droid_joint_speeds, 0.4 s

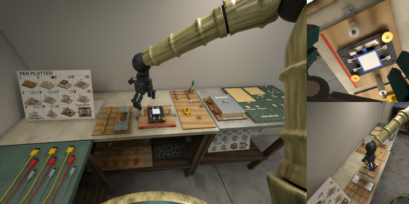R joints 136 17 48 108 -50 -60 13, 655 19 127, 0 -1 -100, 77 -63 0, 112. Torso joints 530. Base. Head -3 39. Camera 136 -4 550, 78 -4 -63, -5 -100 0

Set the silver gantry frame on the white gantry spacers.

[-0.31, -0.30, 0.28, -0.21, -0.16, -0.05, -0.80, 0.00, -0.001, 0.000, 0.000, 0.000, 0.00, 0.00]
